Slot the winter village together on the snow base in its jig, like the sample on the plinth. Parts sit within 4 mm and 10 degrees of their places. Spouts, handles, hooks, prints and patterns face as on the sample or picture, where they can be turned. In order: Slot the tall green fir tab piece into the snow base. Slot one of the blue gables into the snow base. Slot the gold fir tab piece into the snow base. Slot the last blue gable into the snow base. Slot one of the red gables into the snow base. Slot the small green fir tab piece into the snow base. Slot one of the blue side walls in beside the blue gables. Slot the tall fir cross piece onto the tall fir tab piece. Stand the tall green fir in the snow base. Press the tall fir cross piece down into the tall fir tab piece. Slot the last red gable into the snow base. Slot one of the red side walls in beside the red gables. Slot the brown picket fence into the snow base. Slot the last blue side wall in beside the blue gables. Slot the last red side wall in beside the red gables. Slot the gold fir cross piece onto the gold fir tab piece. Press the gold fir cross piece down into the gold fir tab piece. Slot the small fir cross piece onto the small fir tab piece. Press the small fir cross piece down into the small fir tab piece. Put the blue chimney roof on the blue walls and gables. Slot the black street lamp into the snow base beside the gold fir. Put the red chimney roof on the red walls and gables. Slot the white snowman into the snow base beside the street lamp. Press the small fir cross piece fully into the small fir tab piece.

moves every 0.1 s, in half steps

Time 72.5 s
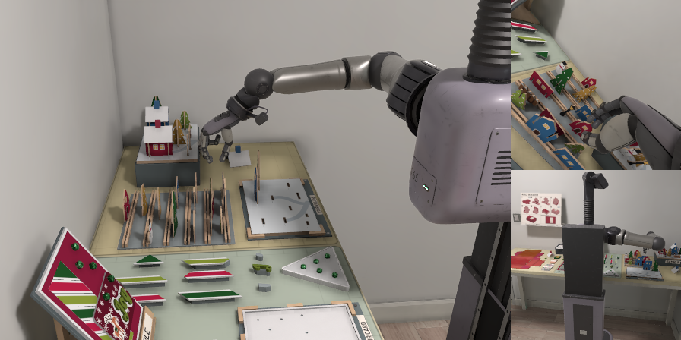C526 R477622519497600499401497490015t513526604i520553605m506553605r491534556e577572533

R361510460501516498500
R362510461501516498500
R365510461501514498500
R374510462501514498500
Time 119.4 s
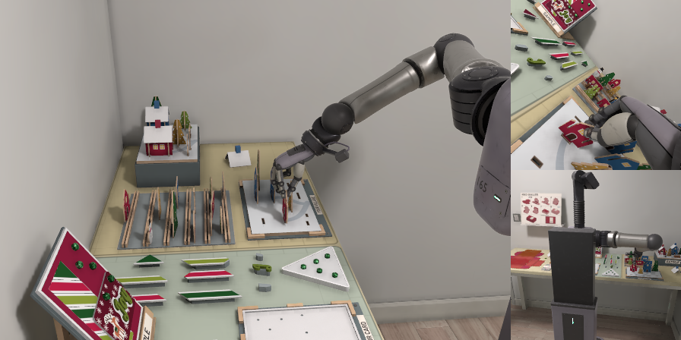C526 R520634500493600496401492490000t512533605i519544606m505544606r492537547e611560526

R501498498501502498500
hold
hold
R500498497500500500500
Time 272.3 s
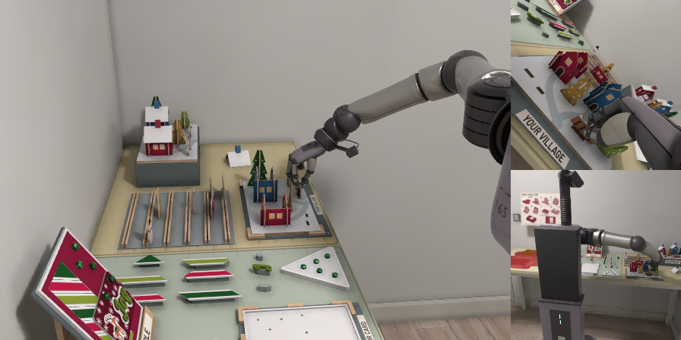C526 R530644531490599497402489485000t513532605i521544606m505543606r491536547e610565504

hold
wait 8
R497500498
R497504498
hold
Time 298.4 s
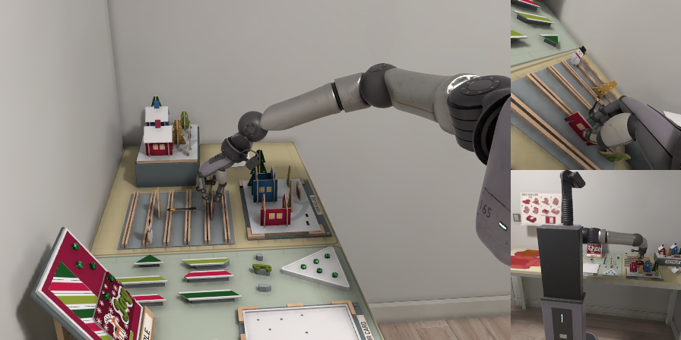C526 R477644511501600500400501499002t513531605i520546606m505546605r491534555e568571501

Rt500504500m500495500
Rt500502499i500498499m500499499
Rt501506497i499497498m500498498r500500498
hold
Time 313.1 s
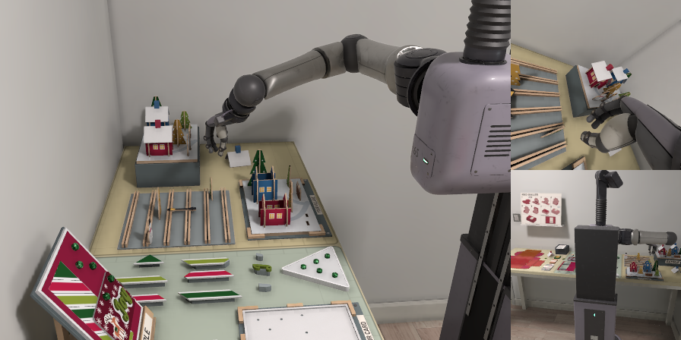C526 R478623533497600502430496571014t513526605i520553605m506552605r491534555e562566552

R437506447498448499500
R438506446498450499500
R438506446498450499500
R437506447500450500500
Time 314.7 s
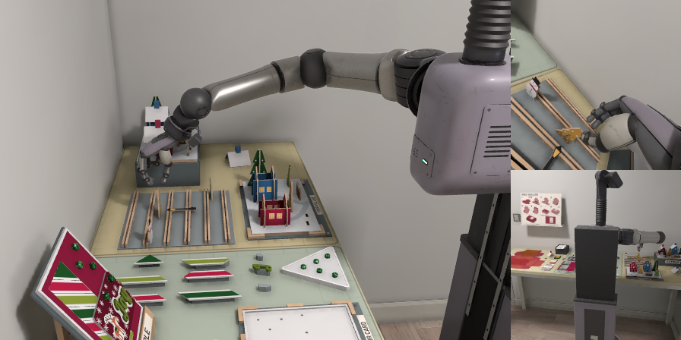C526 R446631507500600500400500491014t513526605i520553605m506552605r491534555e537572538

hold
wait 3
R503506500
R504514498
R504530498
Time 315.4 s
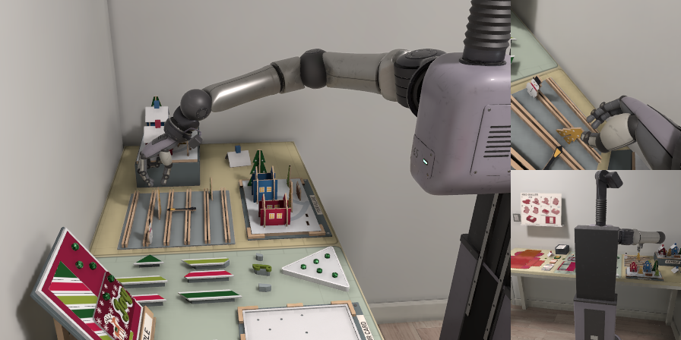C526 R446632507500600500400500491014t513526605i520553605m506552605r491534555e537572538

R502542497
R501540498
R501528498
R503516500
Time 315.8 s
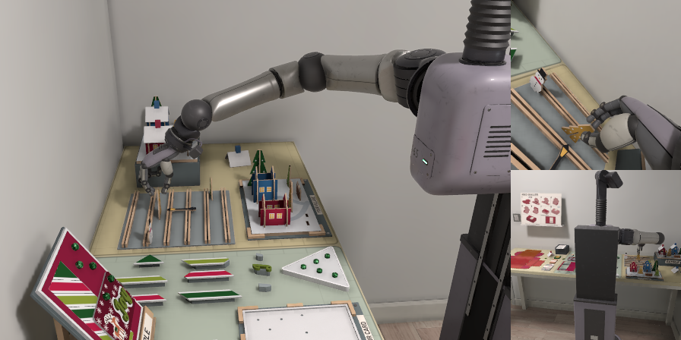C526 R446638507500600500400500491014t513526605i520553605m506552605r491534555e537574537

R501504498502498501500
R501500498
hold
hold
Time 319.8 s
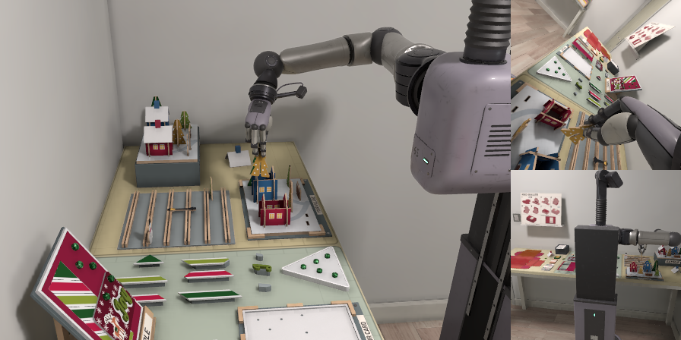C526 R507614513499600495477495403000t512533605i520543606m505544606r491536547e581562555

R589496507498448499500t502513496r500501500
R584498506498450499500
R577502506498454499500
R561508504498464499500
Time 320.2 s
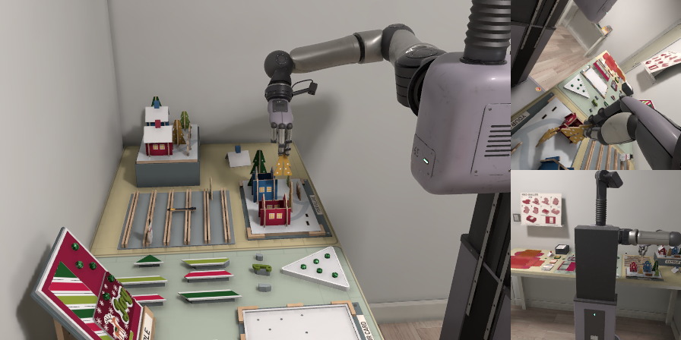C526 R520614515500600494503494400000t513533605i520543606m505544606r491536547e587560555

R540516502498476499500
R522518501
R508514499501494498500
Rt502513495i498494497
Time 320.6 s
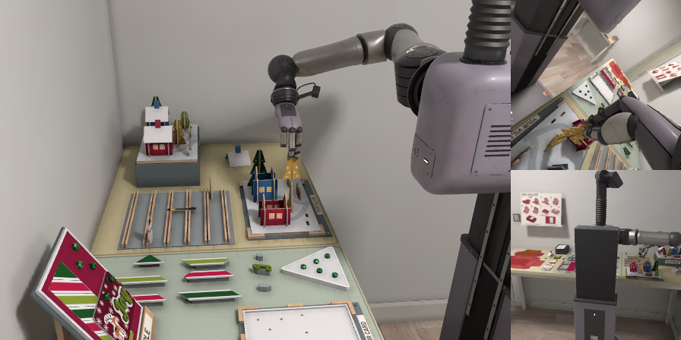C526 R524617515501600494511494401000t513533605i520543606m505544606r491537547e589560555

hold
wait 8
R498500499
hold
hold
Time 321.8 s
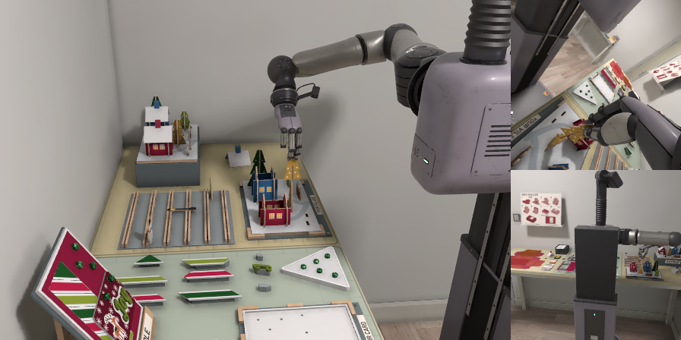C526 R524617515501600494511494401000t513533605i520544606m505544606r491537547e588560555

R500500497
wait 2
R502502497498504506500
R504504495499506509500
R504506495499506509500
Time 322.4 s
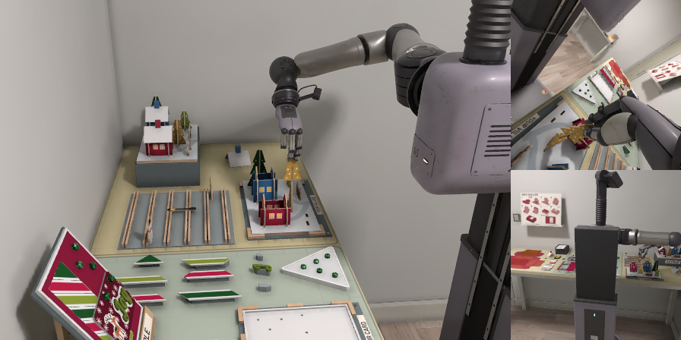C526 R524618515499600494509494401000t513533605i520544606m505544606r491537547e590560555

R502506494500504507500
R501510496
R500512497
R498518499
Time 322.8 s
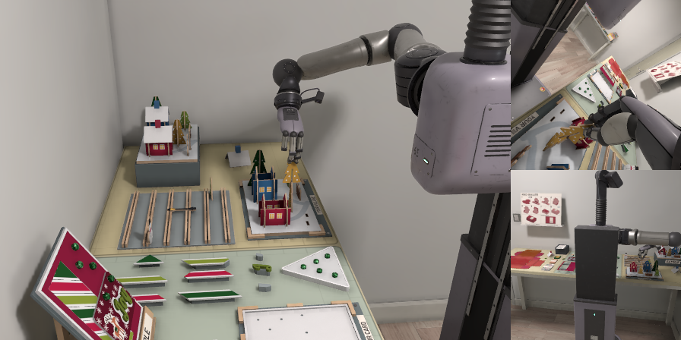C526 R524619514496600493508494401000t513533605i520544606m505544606r491537547e591560554

R500524500
R500528500
R500530497
R500532497
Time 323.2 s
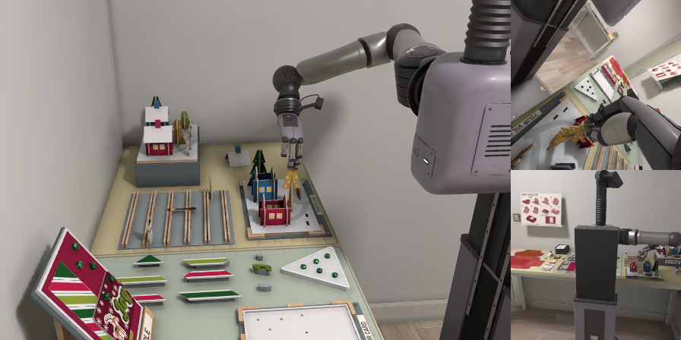C526 R524623514496600493508494401000t513533605i520544606m505544606r491537547e590560555

R500530497
R500522497
hold
hold
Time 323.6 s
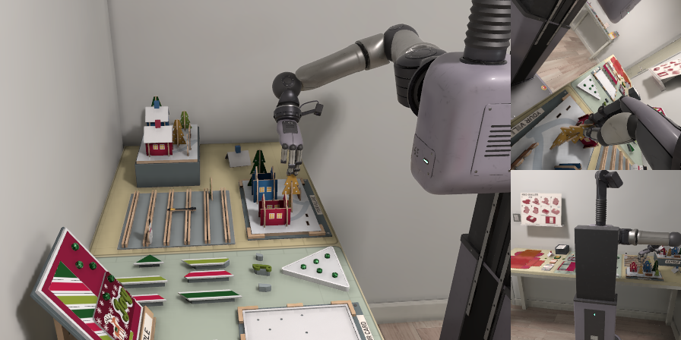C526 R524627514496600494508494401000t513533605i520544606m505544606r491537547e589560555

hold
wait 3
R500500500
R500502500
R498506499503500500500
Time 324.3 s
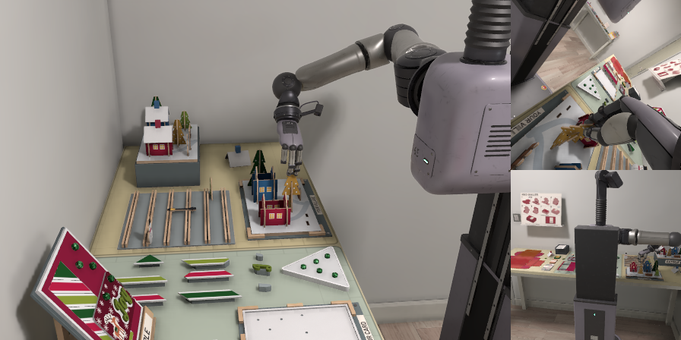C526 R524627514496600494508494401000t513533605i520544606m505544606r491537547e589560555

R500508497
R500514497
R501518498
R500520500500500500500m500493496
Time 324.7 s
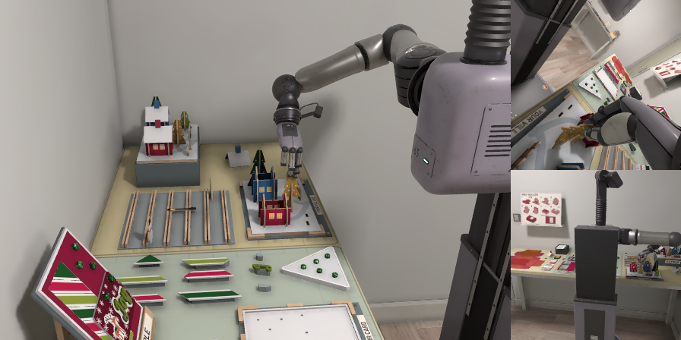C526 R524629514496600495508495400000t513533605i520544606m505544606r491537547e588561555

R498518499
R498512499
hold
hold
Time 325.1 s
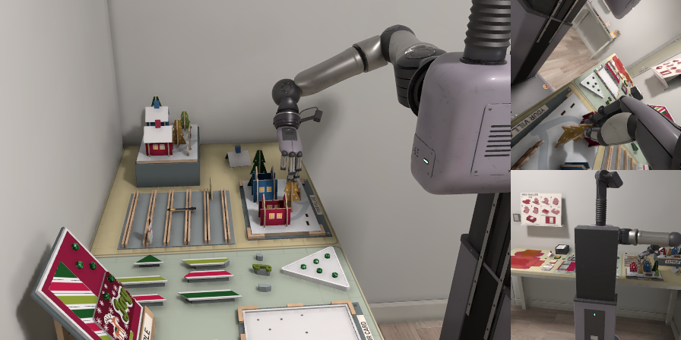C526 R524631515496600494508495400000t513533605i520544605m506544606r491537547e587561555

hold
Rt501510497i499495499m499495498
R500500497t500503499i500498499m500498499
Rt500499500i500501500m500501500
Rt500498500i500505501m500502500
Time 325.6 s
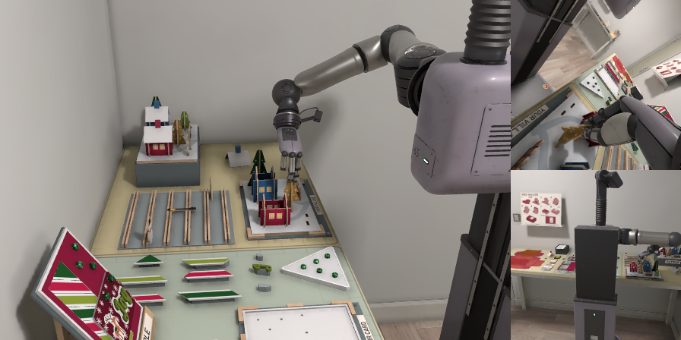C526 R524631514496600494508495400000t513531605i520543606m506545606r491537547e587561555

Rt500498500i501507501m500503500
Rt500497500i500505500m500504500
Rt500494499i500508499m500507499r500499504
Rt500496499r500497505
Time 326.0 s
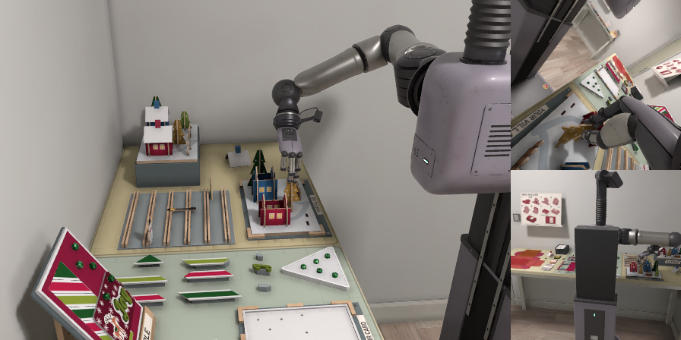C526 R524631514496600494508495400008t513527605i520547607m506549605r491536548e587561555

Rr500498506
Rr500499504
Rt500501500r500500503
hold
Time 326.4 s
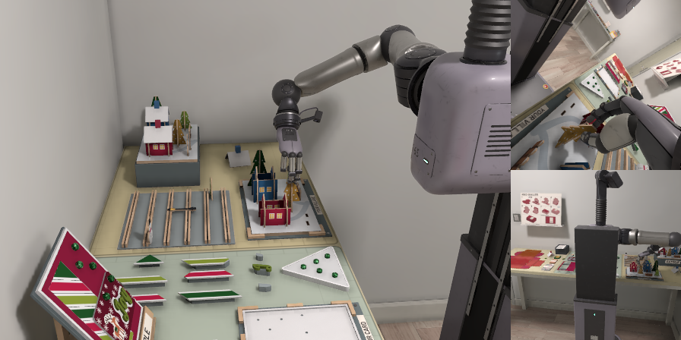C526 R524631514496600494508495400014t513526604i520553605m506553605r491534555e587561555

hold
Rr500500501
R501498498
R501488498
R501476498
R500468497
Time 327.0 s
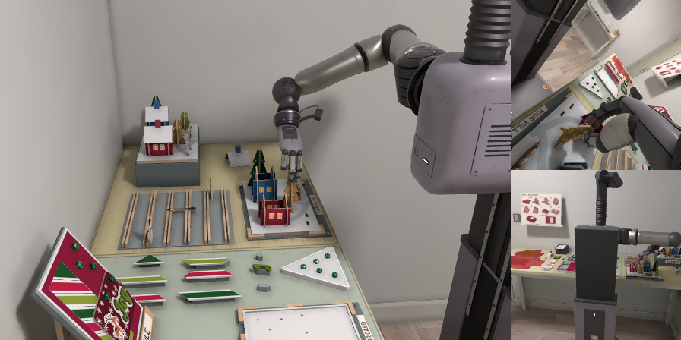C526 R524629514496600494508495400014t513526604i520553605m506553605r491534555e588561555

R500466497
R499472492
R501480486
R501488481
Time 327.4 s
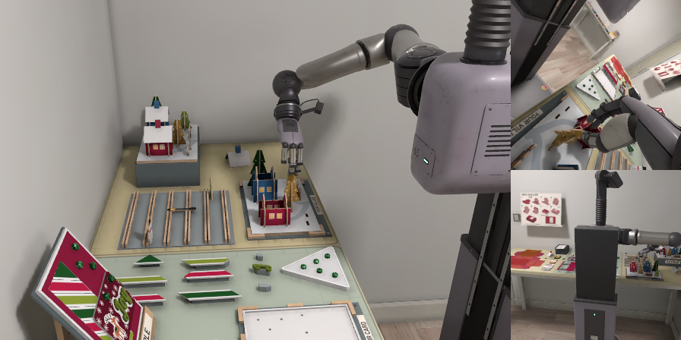C526 R524625513496600494508495400014t513526604i520553605m506553605r491534555e589561555

R502496480
R502500484
hold
hold
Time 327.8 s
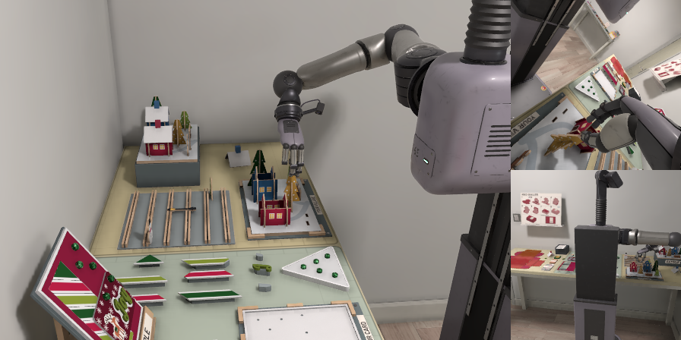C526 R525625511496600494508495400014t513526604i520553605m506553605r491534555e589561555

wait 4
R500500500
R500500503
hold
hold
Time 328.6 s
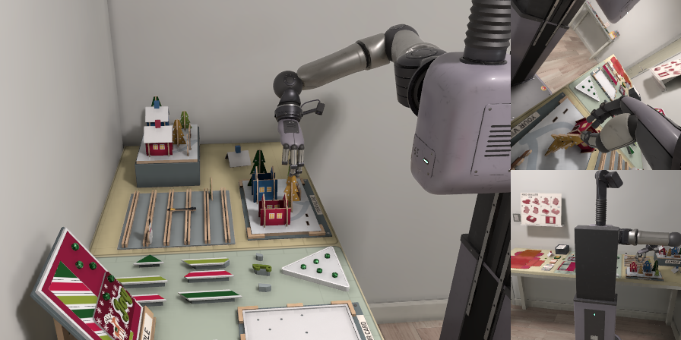C526 R525625512496600494508495400014t513526604i520553605m506553605r491534555e589561555

R500502500
R498504499
R498508499
R500510497
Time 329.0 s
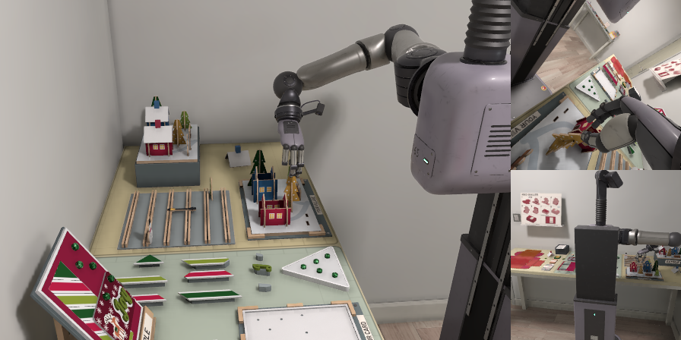C526 R525626512496600494508495400014t513526604i520553605m506553605r491534555e589561555

R500514497
R501516496
R501520496t500499500
R501520496
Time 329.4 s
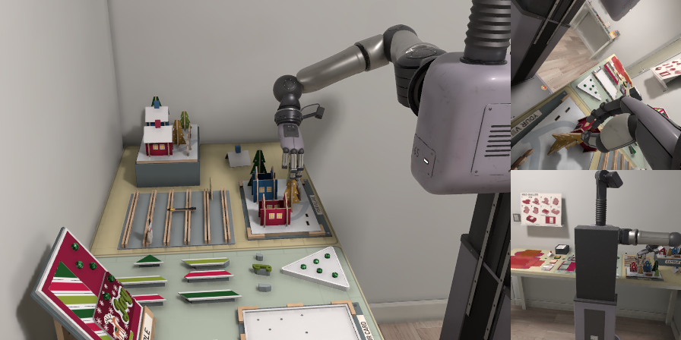C526 R525628512496600494508495400014t512526604i520553605m506553605r491534555e588561555

R501522496
R500520497
R500518497
R500514497
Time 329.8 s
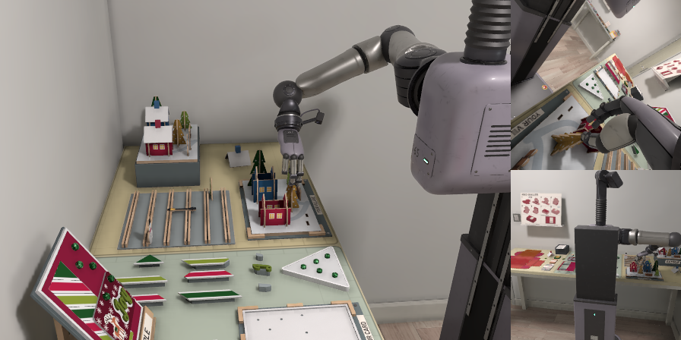C526 R525632511496600494508495400014t512526604i520553605m506553605r491534555e587561555

hold
hold
Rt501499501
hold
Rt501498501
hold
Rt502497501
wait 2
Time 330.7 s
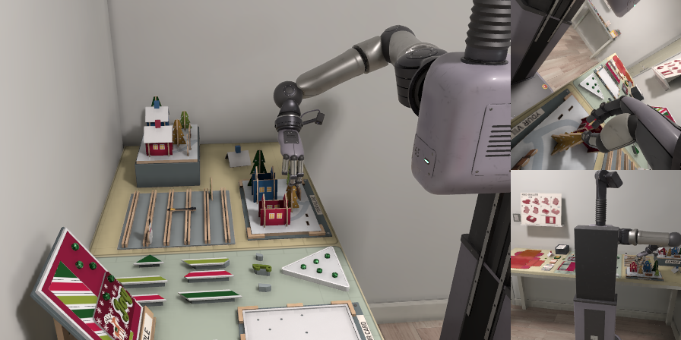C526 R525632511496600495508495400013t512527604i520553605m506553605r491534555e587561555

R501504498
R501500498t502496501
R501496498
R498492499
R496482499500502500500t502497501
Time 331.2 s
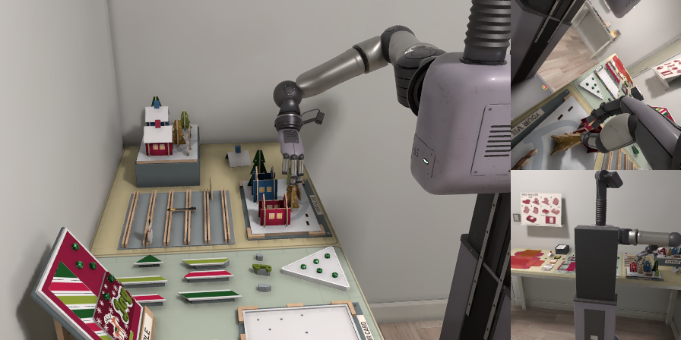C526 R525631511496600495508495400016t514524605i520553605m506553605r491534555e587561555

R492470501500508500500
R475466507500520500500t499501500
R461466514501534498500t499503499
R446474520501544498500
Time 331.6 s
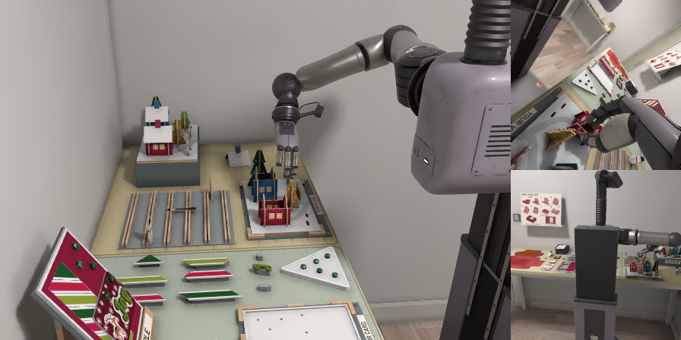C526 R521626513496600495497495400015t513525605i520553605m506553605r491534555e588561555

R440482521501550498500
R438486522501552498500
R438488522501552498500e486494499
R438490522501552498500
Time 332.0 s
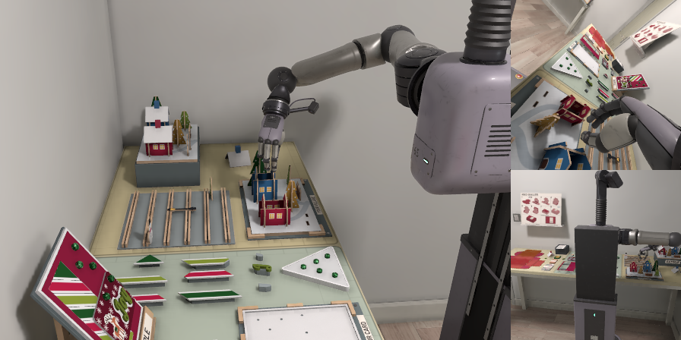C526 R512624517496600497470496405014t513526604i520553605m506553605r491534555e587561555

R438492522501552498500
R438494522501552498500
R436494523503552500500
R436500523501552498500
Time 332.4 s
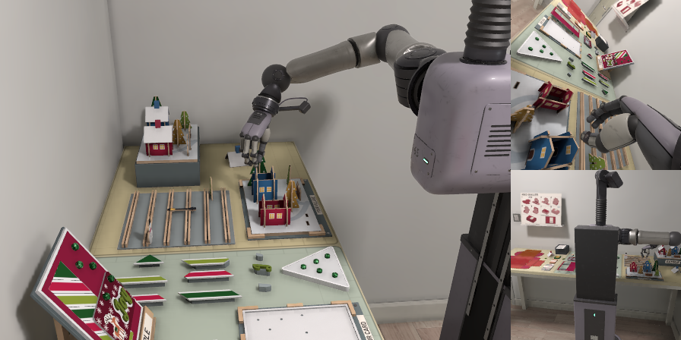C526 R502623520497600499444497417014t513526604i520553605m506553605r491534555e584561555

R436504523501552498500
R438512522501552498500
R438516522501552498500
R438520522500552500500
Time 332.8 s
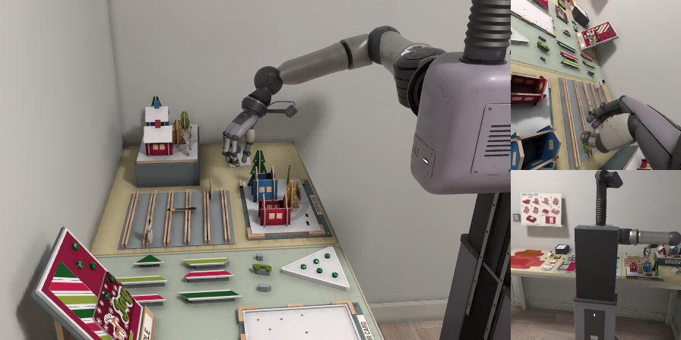C526 R492625524498600500424499436014t513526604i520553605m506553605r491534555e580562555

R436520523500552500500
R438522522500552500500
R439522523501552498500
R439524523501552498500
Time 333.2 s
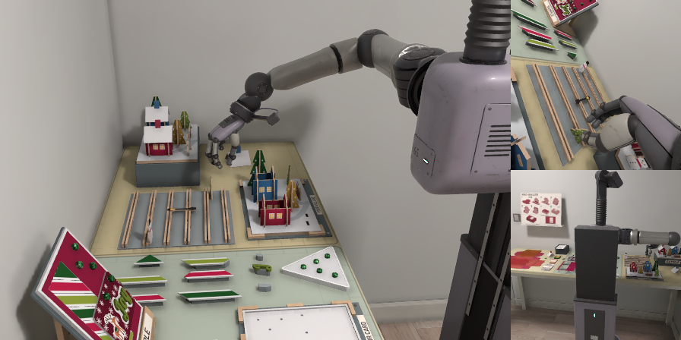C526 R482629528499600501409499459014t513526604i520553605m506553605r491534555e573564554

R442528522498550499500
R454532516498538499500
R469532509500526500500
R485524504
